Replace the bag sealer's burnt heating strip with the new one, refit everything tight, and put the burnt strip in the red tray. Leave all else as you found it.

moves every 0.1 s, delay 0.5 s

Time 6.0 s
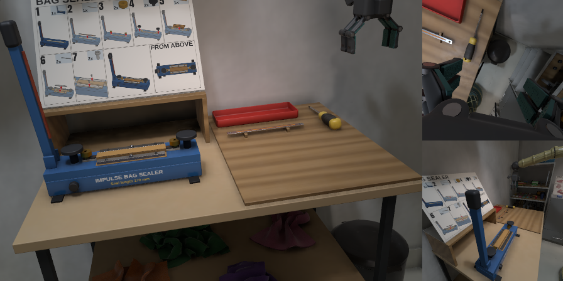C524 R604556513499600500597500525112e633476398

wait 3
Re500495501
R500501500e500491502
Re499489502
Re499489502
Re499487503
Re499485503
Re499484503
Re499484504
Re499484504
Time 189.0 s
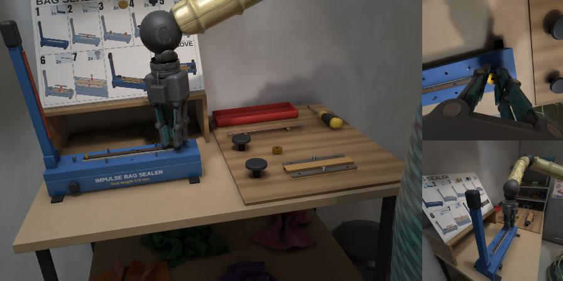C524 R475585456500600500596500471020e587490479

R500499500500449500500
R500499500500449500500e502511504
R500499499500449499500
R499499499500450499500e500510503
R499499499500450499500
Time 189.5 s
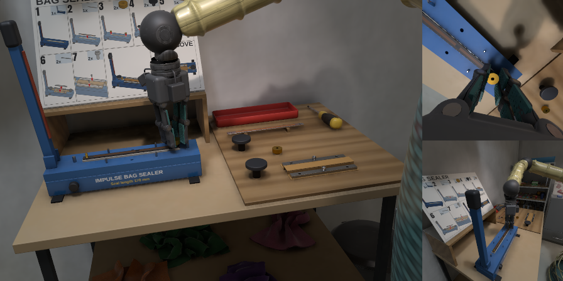C524 R475585456500600500577500563020e589496482

R500499499499449500500e501510503
R500499499499449500500e501511503
R500499499500450499500e502510503
R500499499500449499500
R500499499499450499500e500508502
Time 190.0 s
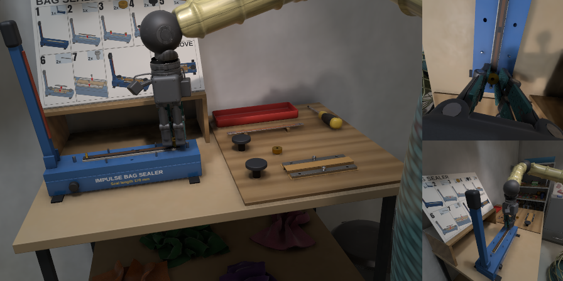C524 R476585456500600500491500600020e590502484

R500499499499449499500
R500500499500449499500e500509502
R500500499500449500500
R500499499500450499500e500508502
R500499499500449499500
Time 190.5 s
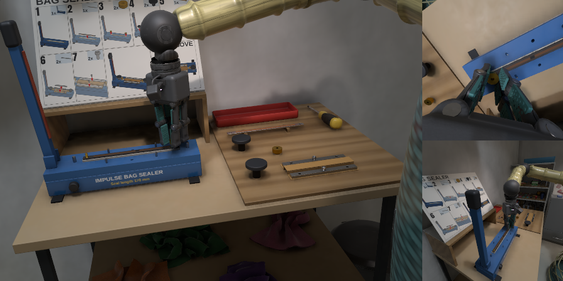C524 R476585456500600500413500549020e590507486

R500499499499449499500e499506501
R500499499500449499500e499507501
R500500499500453500500
R500500499500471500500e500505501
hold
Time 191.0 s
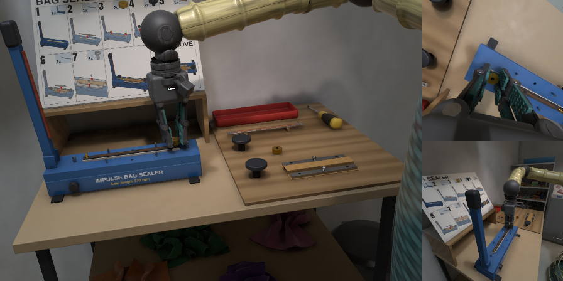C524 R476585456500600500410500455020e591511487

R500500499500499500500
hold
hold
R500500499500522500513
R500500499500543500500e500495499
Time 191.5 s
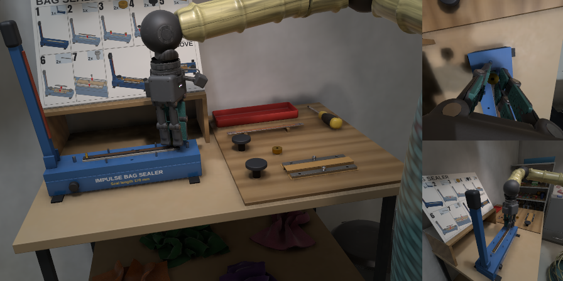C524 R476585456500600500473500404020e591514488

R500499499500550500500
R500500500500551500500e500494499
R500499500500551500500e500495499
R500500500500551500500
R500500500501551501500e499493498
R499499499501550501500
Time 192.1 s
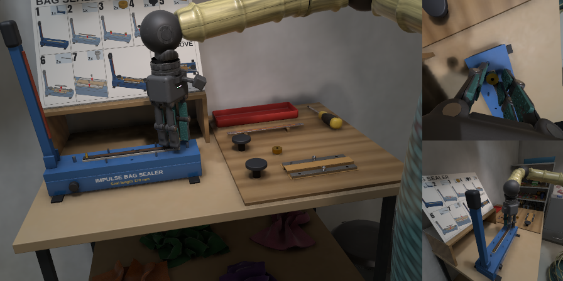C524 R476585456500600500445500417033e591513487

R500500500500550500500e498493498
R500499500500551500500e498494498
R500500500500551500500
R500500500500550501500e500492498
R500499499500550501500e499493498
